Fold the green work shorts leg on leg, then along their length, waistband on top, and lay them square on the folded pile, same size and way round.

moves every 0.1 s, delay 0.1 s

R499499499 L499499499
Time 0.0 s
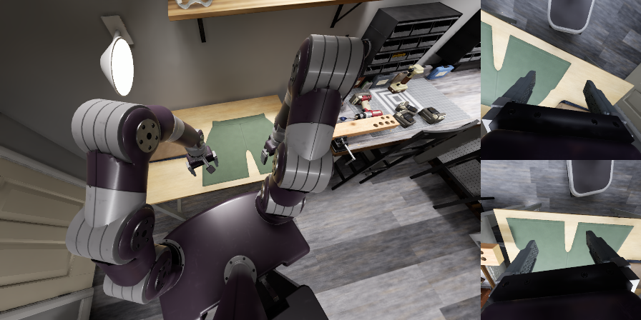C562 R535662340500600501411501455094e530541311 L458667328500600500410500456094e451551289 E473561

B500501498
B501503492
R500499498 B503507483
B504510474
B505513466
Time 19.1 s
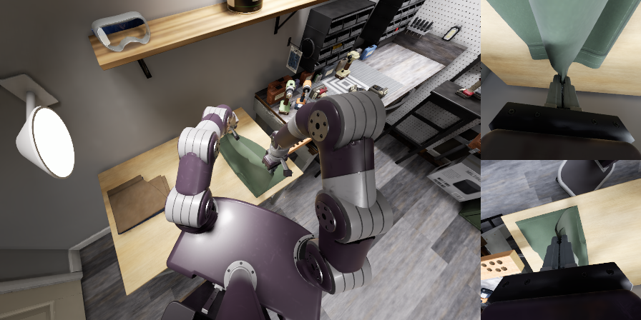C561 R533670332500600500413500450006e540552295 L474707421480588543409500458007e476606347 E520560

hold
hold
hold
hold
hold
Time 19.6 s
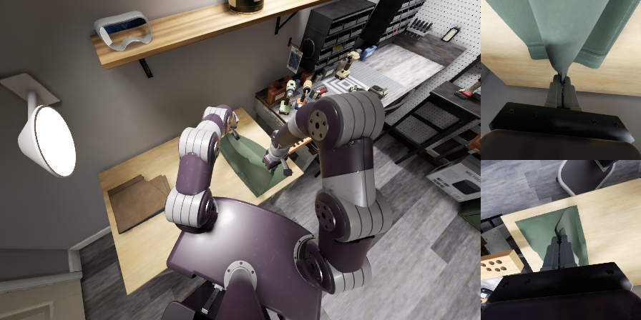C561 R533670332500600500413500450006e540553296 L475707421480588543409500458007e477607347 E520560

R500499498
hold
hold
hold
hold
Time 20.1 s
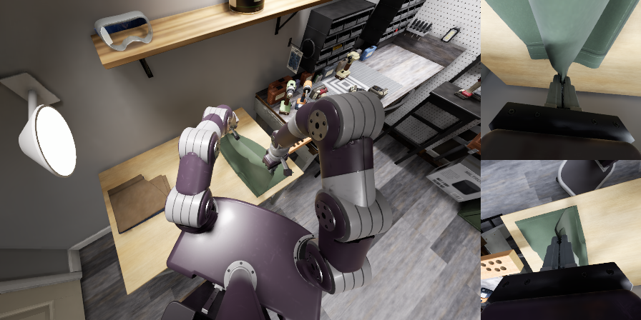C561 R533670333500600500413500450006e541553296 L475707422480588543409500458007e477607348 E520560

hold
hold
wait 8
R498495497 L498494497
R495492495 L495490495
R493490494500499500500 L493486494
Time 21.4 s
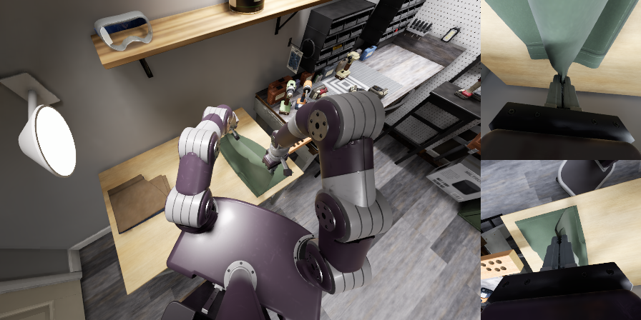C561 R533670332500600500413500450006e540552296 L475706421480588543409500458007e477606347 E520560

R493489494 L492487492
R492489494500499500500 L491486493
R492490494500499500500 L491487493
R492490494500499500500 L491487493
R491491493 L490487492
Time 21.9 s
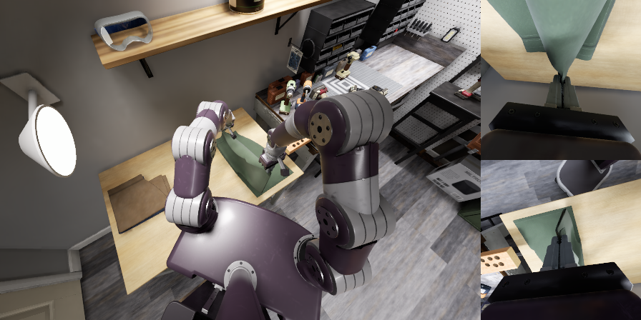C561 R529664330500600500414500449006e539549291 L470700418480588544409500458007e474598345 E520560

R490491492500499500500 L489487491
R490491492500498500500 L489487490
R490491492 L489487490
R491492493500499501500 L489489491
R493495495500498501500 L492492494
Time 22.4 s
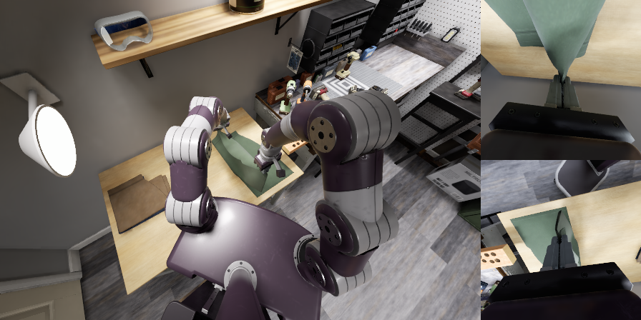C561 R523660327501600500415501447006e536546287 L464693414480588544409501458007e471591342 E520560

L496496497
R504503501501500501500 L501500500
R510509504502500501500 L505504502
R516516507502500501500 L508508504
R519520509502500502500 L509510505
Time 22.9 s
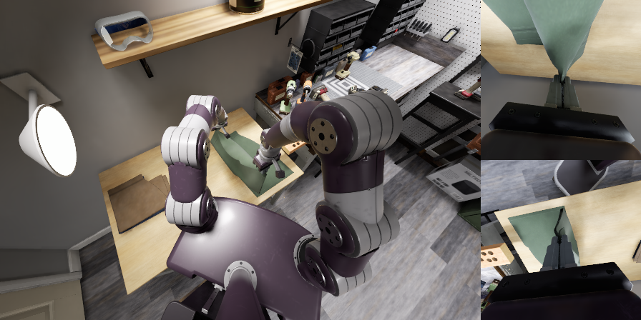C561 R523661327499600501416500445006e537546287 L463692414480588543409500458007e470590342 E520560

R521521510503500502500 L509510505
R521522511504499501500 L509510505
R521525511504499502500 L509511504501499501500
R522527512504498503500 L509511505
R523530512505498503500 L509511505501499500500
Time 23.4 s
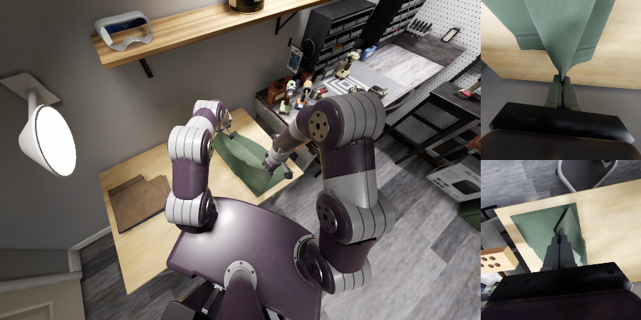C561 R533674333496600506417500445006e542554297 L467699417479588543409500458007e473597344 E520560

R523531513506498503500 L509511506501499500500
R523531513506498502500 L509512505501499500500
R523531512505498502500 L509512505502499500500
R521529511505498503500 L508511504
R519526511504498503500 L508510504
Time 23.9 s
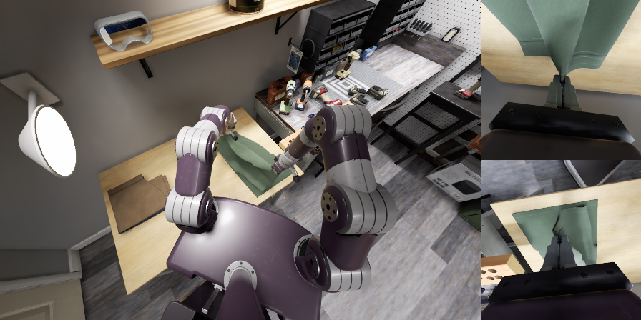C561 R546691340490599513419500441006e551569306 L472706420478587544410500455007e476606346 E520560

R517525510504499502500 L508510503
R516524510503499501500 L507510503
R515522509503499501500 L506510503
R515520509503499501500 L506509503
R514519508503499502500 L506508503
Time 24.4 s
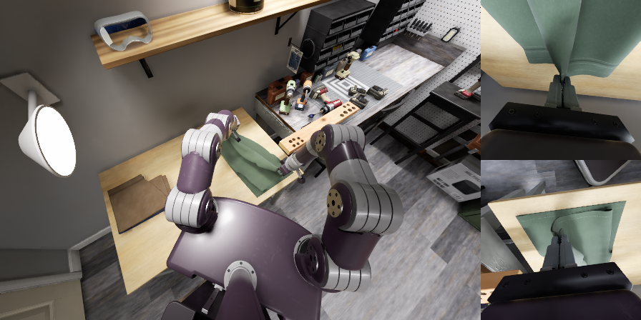C561 R555705345486597518421500439006e559585307 L476713422478587544411500455007e478614347 E520560

R513518507503499502500 L506508502
R511517506 L505507502
R510516506502499501500 L504506502
R510514506503499501500 L504506502
R509513505 L504506502
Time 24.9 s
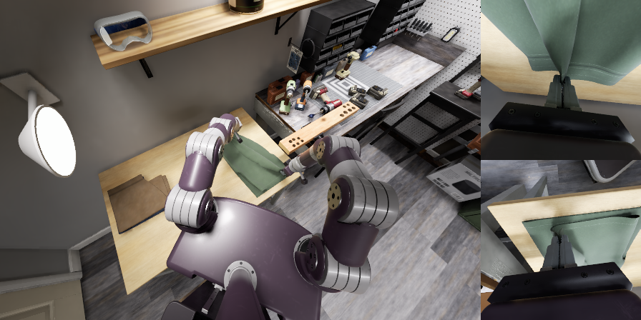C561 R561716349483596521422499438006e565597307 L478718424478587544410500455007e479620348 E520560

R507512503502500501500 L504505501
R506510503 L503504500
R504505501 L502501500
hold
R500499499
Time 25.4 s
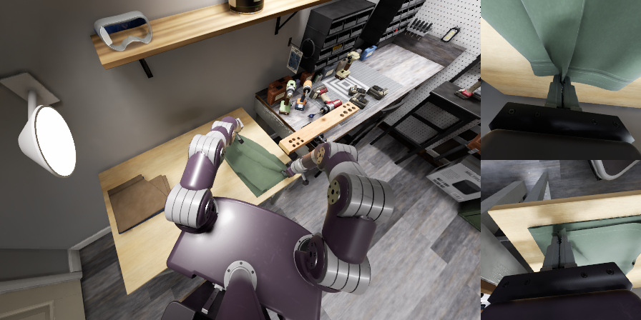C561 R565722352481596523422500437006e568604307 L480721425478587544410500455007e480625348 E520560

hold
hold
hold
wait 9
R502500499500500500508 L501500499500500500507
R503502500500500500510 L502501500500500500509
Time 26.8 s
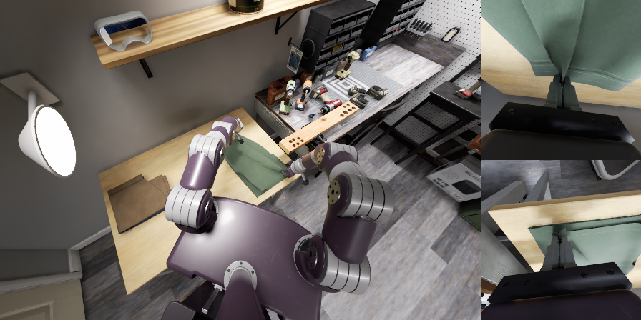C561 R565722352482596523422500437006e568604307 L480721425478587545410500456007e480625348 E520560

R504502500 L503501500
R504501500500500500511 L503501500500500501510
R505500501 L504500501501501501500
R505500502501500500510 L505499501502501500511
R505499502 L506499501501501500500
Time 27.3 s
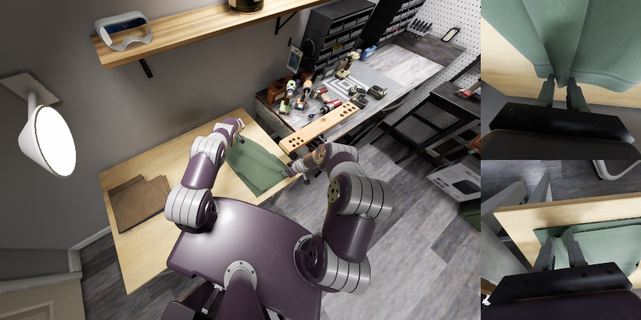C561 R567723353482596523422500437037e569605308 L482722426478586545410500456037e481627348 E520560

R506499502500500500510 L506499502501501500510
R507500503 L506499503501502501500
R507499503 L507499503502502501500
R507499504 L507499503
R508499505 L507498503502502500500
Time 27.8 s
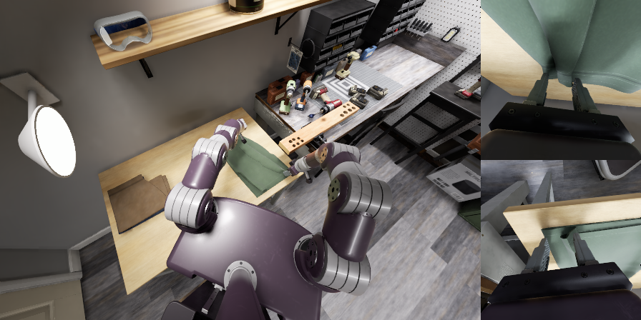C561 R571723355481596523422500437047e572606309 L486722428478585548409500458047e483630348 E520560

R510498506 L508497503502503501500
R511498506 L508498503502503501500
R510497506 L508499503502503501500
R508497504 L508497503
R506497503 L505497501502502500500
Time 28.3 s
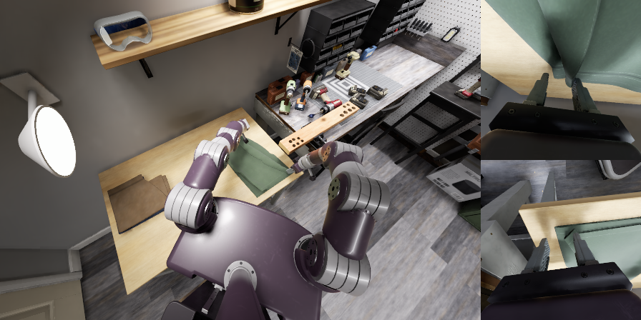C561 R576722358482596523422500437047e575607310 L490722431479583551407499463047e485633347 E520560

R503496500 L503496501502502500500
R501493499 L503493499
R501490498 L503490497
R502487496 L502486497
R502484495 L502483497
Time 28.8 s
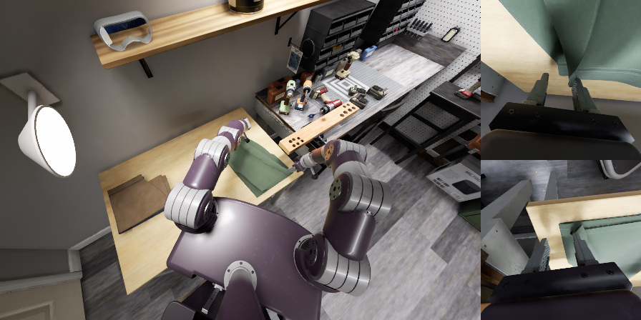C561 R578719359482596523422500437047e576605310 L492719431480582553407500464047e486631347 E520560

R502482495 L502481496
R502482495 L502481495
R501488496 L501487497
R500495498 L500495498
hold
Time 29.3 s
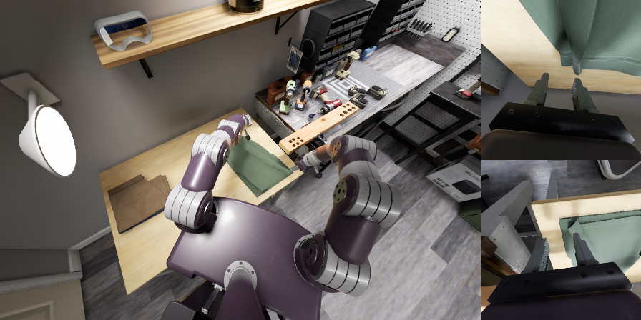C561 R579712357482595523422500438047e576597308 L493711430480582553407500465047e487622347 E520560

L500499499
hold
hold
R499499499 L499498498
hold
R499499499
